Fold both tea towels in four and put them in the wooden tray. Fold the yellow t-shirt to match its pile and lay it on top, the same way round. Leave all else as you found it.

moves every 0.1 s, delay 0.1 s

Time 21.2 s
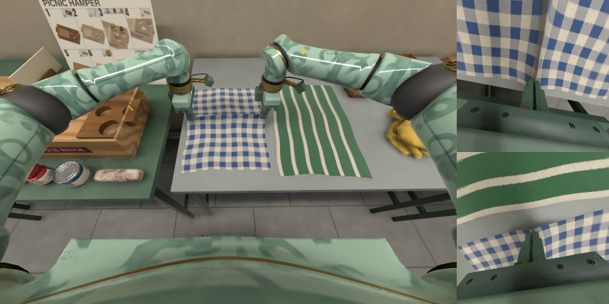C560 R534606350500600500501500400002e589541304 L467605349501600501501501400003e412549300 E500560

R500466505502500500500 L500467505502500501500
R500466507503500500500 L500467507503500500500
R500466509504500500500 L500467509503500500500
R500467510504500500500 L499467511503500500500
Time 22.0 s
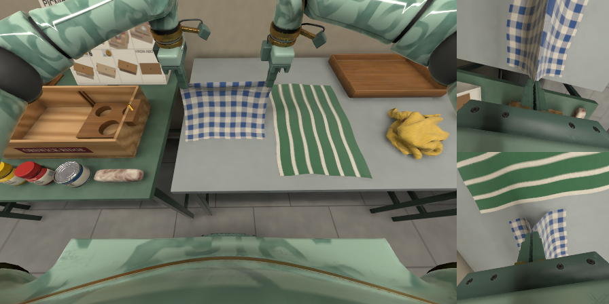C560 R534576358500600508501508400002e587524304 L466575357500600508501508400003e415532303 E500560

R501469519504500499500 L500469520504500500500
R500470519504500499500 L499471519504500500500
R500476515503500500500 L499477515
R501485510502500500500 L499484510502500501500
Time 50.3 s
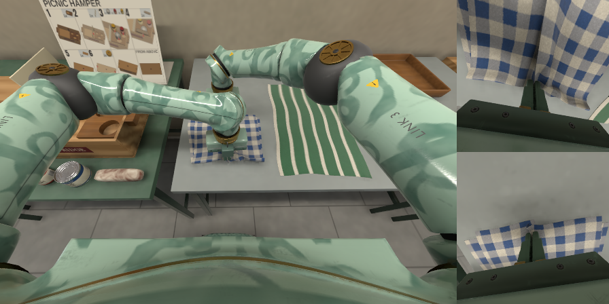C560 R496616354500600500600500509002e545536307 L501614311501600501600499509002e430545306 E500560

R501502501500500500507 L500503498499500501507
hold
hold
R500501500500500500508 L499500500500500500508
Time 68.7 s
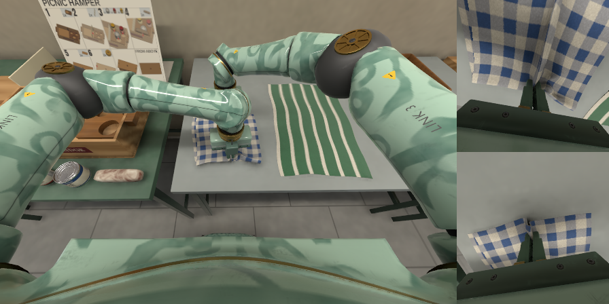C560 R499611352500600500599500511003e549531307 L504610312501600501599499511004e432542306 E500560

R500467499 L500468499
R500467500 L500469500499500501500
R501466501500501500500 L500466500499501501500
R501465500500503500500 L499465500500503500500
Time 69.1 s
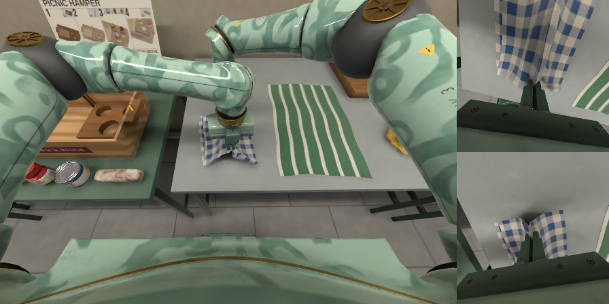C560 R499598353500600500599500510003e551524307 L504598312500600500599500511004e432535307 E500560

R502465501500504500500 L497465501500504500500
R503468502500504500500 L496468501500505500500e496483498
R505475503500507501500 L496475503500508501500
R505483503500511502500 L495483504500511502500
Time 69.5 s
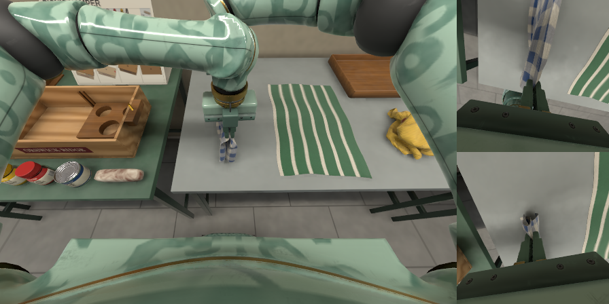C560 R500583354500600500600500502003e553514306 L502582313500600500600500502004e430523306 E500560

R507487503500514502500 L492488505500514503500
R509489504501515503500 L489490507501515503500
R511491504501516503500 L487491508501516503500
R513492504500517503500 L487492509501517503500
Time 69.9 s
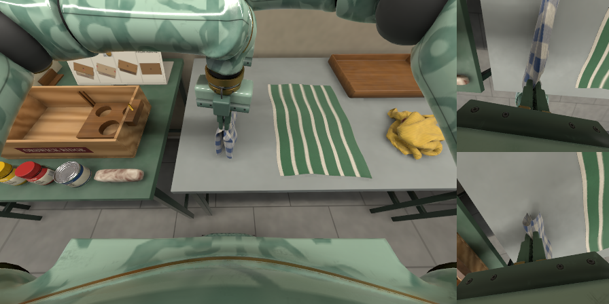C560 R503578356496600502598504483003e556512305 L498577316496600501598504483004e429522306 E500560

R513493504500517503500 L486494510501517503500
R512495504501517503500 L486495512501516503500
R511495504501517503500 L487495512501516503500
R511495504502516503500e513493498 L488495512501517503500e495506500
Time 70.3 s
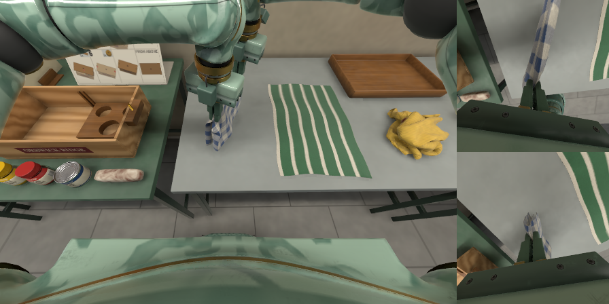C560 R509575358492600504589509455003e564509305 L492574321492600504589509456004e425522305 E500560

R510496504503516503500 L489496513502517503500e495507500
R509496504503516504500 L490497515503516503500e497506500
R509496504503516504500 L490497517504516504500e497506500
R509497503503516503500 L491497519504516504500
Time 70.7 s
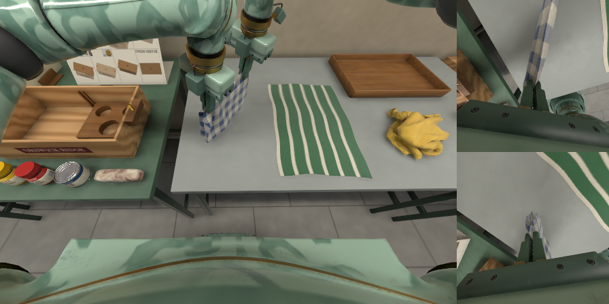C560 R513574360489599510577515438003e569507304 L487573327489599509577514438004e423524305 E500560

R509497503503516503500 L491497520504516503500
R508497503503516503500 L492497521503516503500
R507497503503516503500 L493497521503516503500
R506497502504516503500 L494498521504516503500
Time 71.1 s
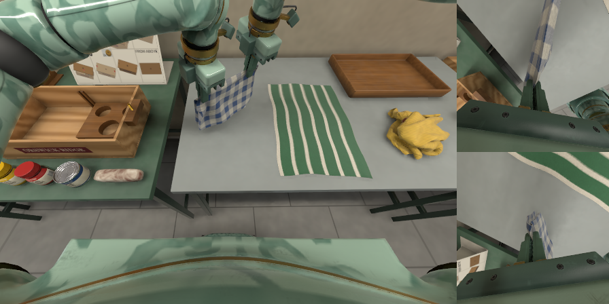C560 R517572361488598518556522420003e575505302 L483571338488598518556522420004e422528305 E500560

R505497501505516503500 L495498520505516503500
R505497501505516502500 L496497520506516502500e498517500
R505498501505516502500 L496498521507516501500
R504498501506516502500 L497498522507516501500
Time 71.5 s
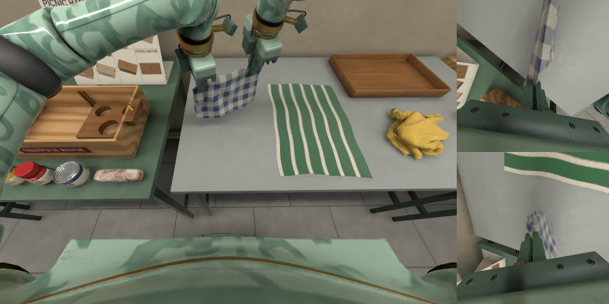C560 R519571362490595528534530411003e579503301 L481570347490595528534530411004e421535305 E500560

R504497501506515502500 L498497522506516502500
R504497500506515502500 L499497522506516502500
R504497501506516502500 L500498523507516501500
R503498501505516501500 L500498522507515501500
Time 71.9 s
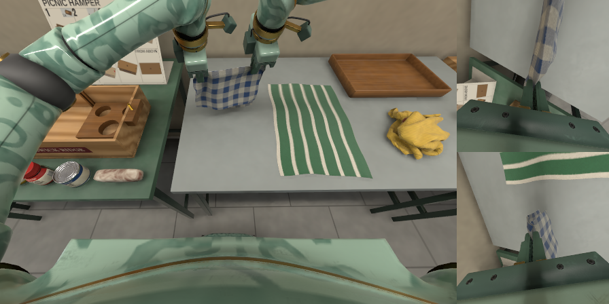C560 R521570363494592538514538409003e579500299 L480569356495593537514537408004e421540305 E500560

R501499500504512501500 L500498517505512501500
R501499500503508501500 L500499511504508501500
hold
R500499499501501500500 L500499501501501500500
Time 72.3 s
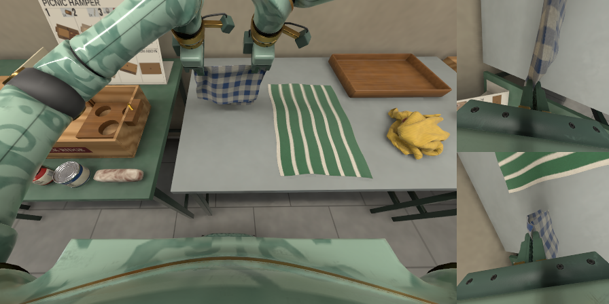C560 R521570363499590543499543410003e578498299 L480569363499590543500543410004e422545304 E500560

hold
L500499499
hold
hold
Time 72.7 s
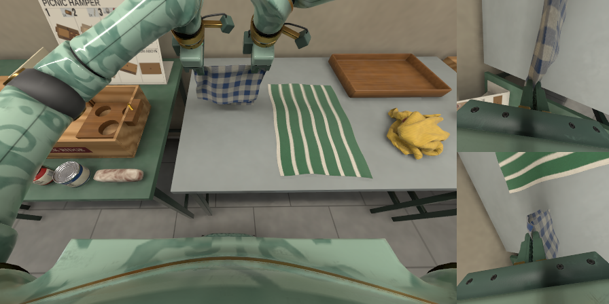C560 R521570363500590544499544410003e578498299 L480569363500590544500544410004e422545304 E500560

hold
L501499499
hold
hold
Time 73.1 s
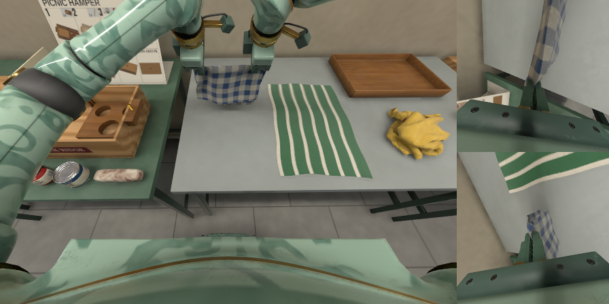C560 R521570363500590544499544410003e578498299 L480569363500590544500544410004e422545304 E500560

L500499499
hold
hold
hold
hold
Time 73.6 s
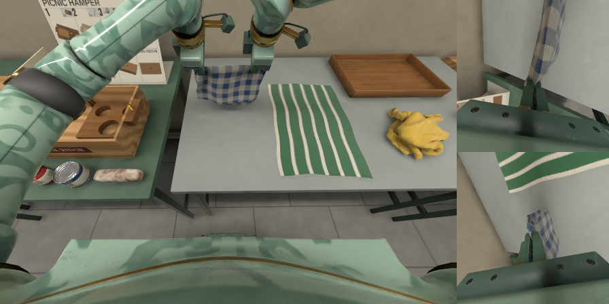C560 R521570363500590544499544410003e578498299 L480569363500590544500544410004e422545304 E500560

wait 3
B500497500
B501491500
B502484500
B503478500
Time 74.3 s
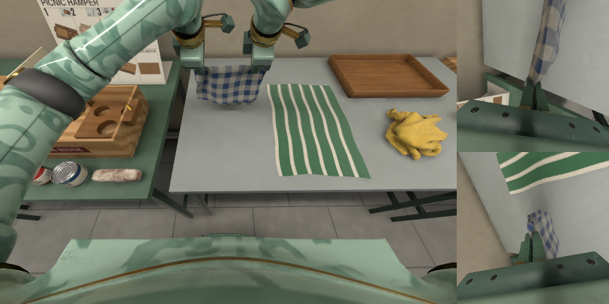C560 R521570363500590544499544410003e578498299 L481569363500590544500544410004e423545304 E500560

B504473500
B505468500
B505462500
B505456501
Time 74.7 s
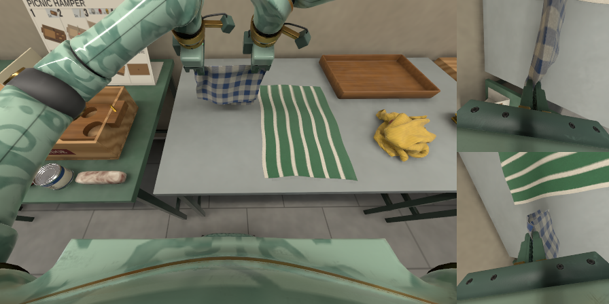C560 R522570363500590544499544410003e578498299 L481569363500590544500544410004e423545304 E500560

B506452501
B507449500
B508444500
B508440500
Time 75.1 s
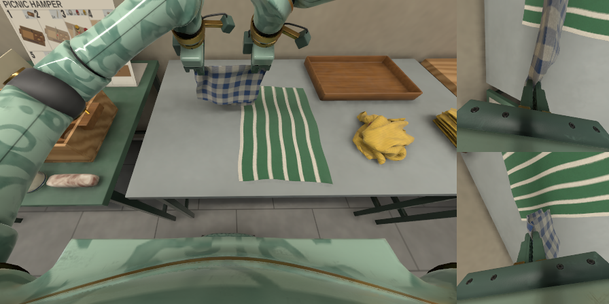C560 R522570363500590544499544410003e578498299 L481569363500590544500544410004e423545304 E500560

B508437500
B508434500
B509432501
B510430501
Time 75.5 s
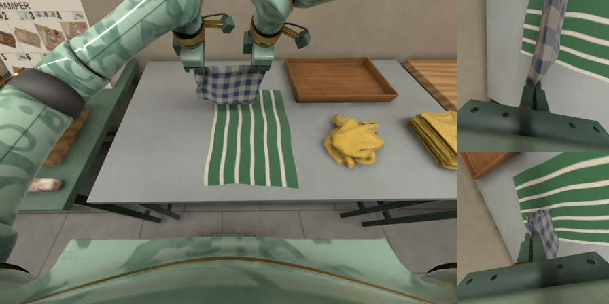C560 R521570363500590544499544410003e578498299 L480569363500590544500544410004e422545304 E500560

B510430500
B509428500
B509429500
B509428501
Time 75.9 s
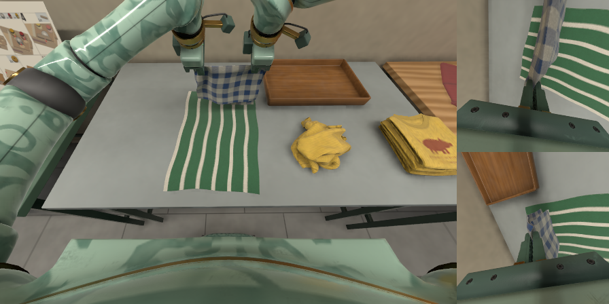C560 R521570363500590544499544410003e574498298 L480569363500590544500544410004e418545304 E500560

B509429501
B509431500
B509433500
B509435500
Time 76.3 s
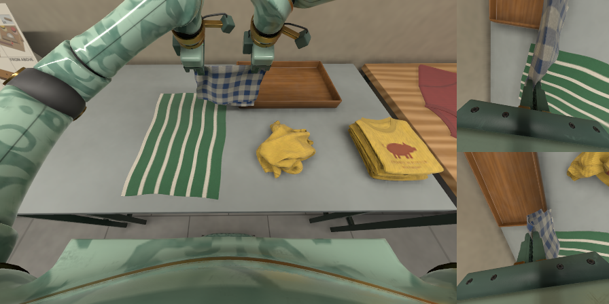C560 R521570363500590544499544410003e574498298 L480569363499590544500544410004e418545304 E500560

L499499499500501500500 B508439500
Le501504499 B508442500
B507445501
B507449501
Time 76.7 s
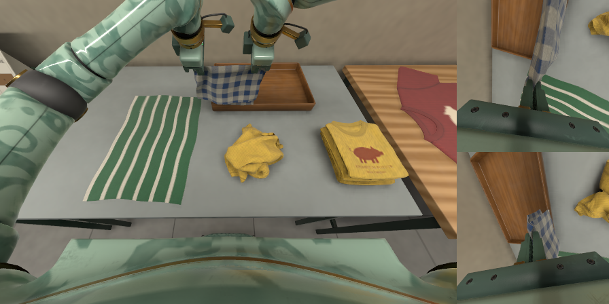C560 R521570363500590544499544410003e575498298 L480569363500590543499543410004e419546304 E500560

L500500499 B506454500
B505459500
B505464500
B504470500
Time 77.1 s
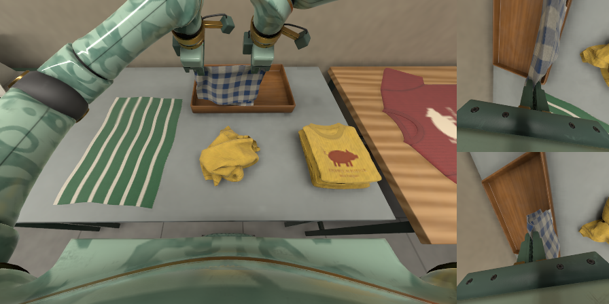C560 R521570363499590544499544410003e577498299 L480569363500590543499543410004e422546304 E500560

B503475500
B503481500
B502487500
B501492500
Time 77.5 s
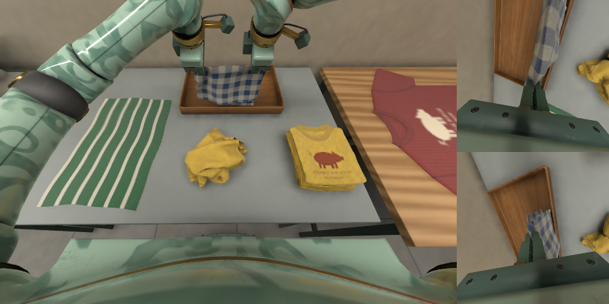C560 R521570363499590544499544410003e577498299 L480569363500590543499543410004e421546304 E500560

hold
hold
hold
hold
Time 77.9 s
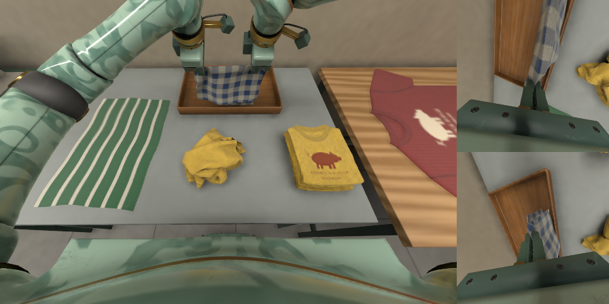C560 R521570363500590544499544410003e578498299 L480569363500590543499543410004e423546304 E500560

hold
hold
hold
hold
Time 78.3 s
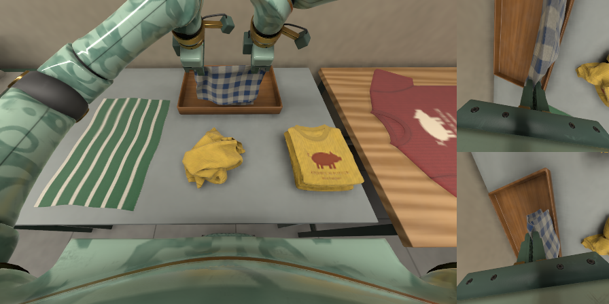C560 R521570363500590544499544410003e578498299 L480569363500590543499543410004e422546304 E500560

hold
hold
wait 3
R501499507502500500500 L501499507502500500500
R502499515504500500500 L501499515505500500500
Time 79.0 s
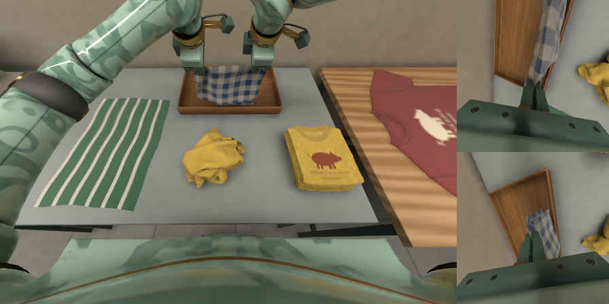C560 R521570364500590544499544410003e578498299 L480569363500590544499544410004e423546304 E500560

R502499522507500500500 L502499523507500500500
R503499527509501500500 L502499528508501500500
R503499530509501500500 L502499530509501500500
R502499530509500500500 L502499530510500500500
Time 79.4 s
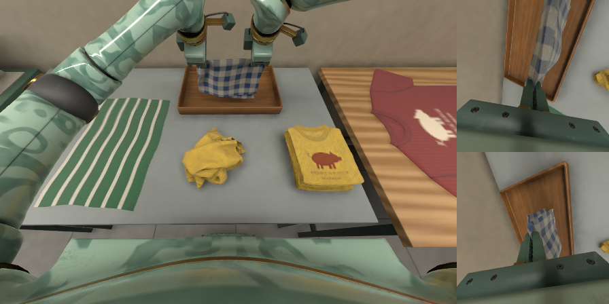C560 R522570376500584554499554416003e575502301 L481569376500585553499553415004e427549305 E500560

R502499529509500500500 L502499530510500500500
R502499529510500500500 L502500530510501500500
R502500529509500500500 L501501530510501500500
R502501530508500500500 L501501530509500500500
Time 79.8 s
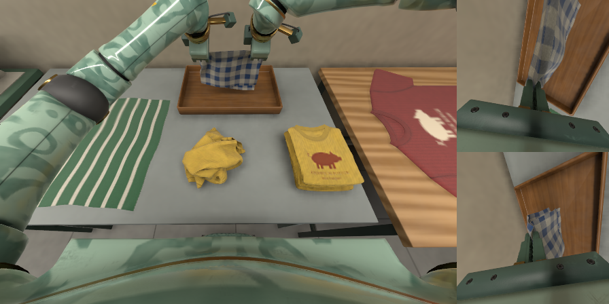C560 R523570387500577563499563423003e573506303 L482570387500578563498563422004e431549305 E500560

R501503532508500500500 L500503533508500500500
R500505533507500500500 L500506534507500500500
R500508532507500500500 L500508532507500500500
R500511526507500500500 L500509526507500500500
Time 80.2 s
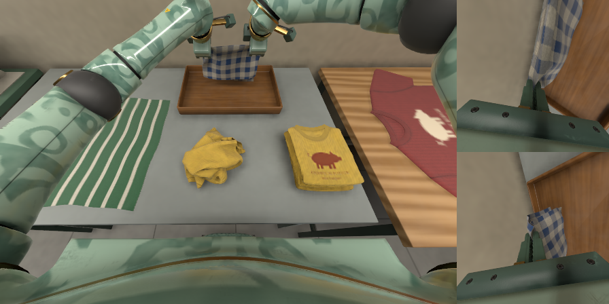C560 R523573403500570571498571430003e565518307 L482573403500571571499571429004e440547306 E500560

R500514515506500500500 L500513515506500500500
R500517504504500500500 L500518504504500500500
R500522496 L500522495
R500526490 L499524489
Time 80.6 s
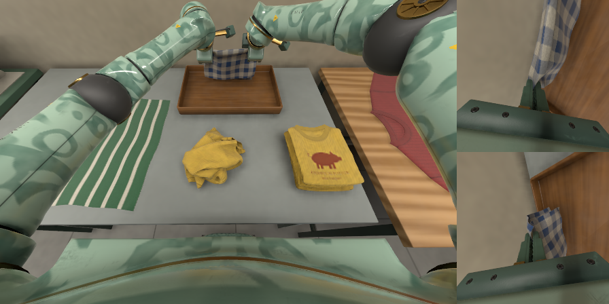C560 R523582407500566575498575434003e562524308 L482581407500566575499575434004e441551306 E500560

R500524485e510507501 L499524484
R500521481499500500500e513505500 L500521481
R500519478 L500519478499501500500
R500518476499500500500 L500519476
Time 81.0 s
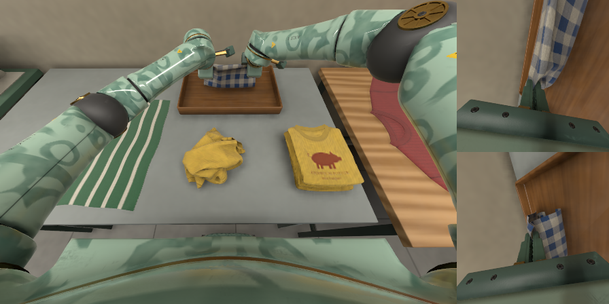C560 R523592399499566575498575434003e567526308 L482591399500567575499575433004e434560303 E500560

R500519477498500500500 L500519476498500500500
R500519478 L500519477e488512494
R500520478498500500500 L500519478498500500500
R500519478498500499500 L500519478498500500500
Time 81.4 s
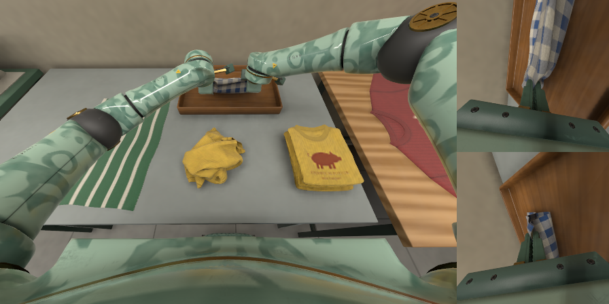C560 R523600389499568573498573432003e571527308 L482600389500568573499573432004e429566299 E500560

R500519478 L500519478498500500500
R500518479499501500500 L500517479
R500513483 L500513484
R500509489 L500509489
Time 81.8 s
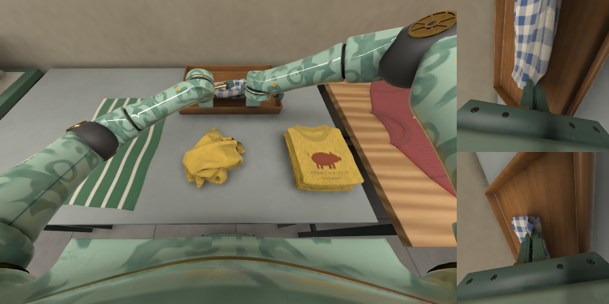C560 R523607381500569572498572431003e573528308 L482607381500570572499572430004e426570297 E500560

R501504495 L500503494
R500501498
hold
hold
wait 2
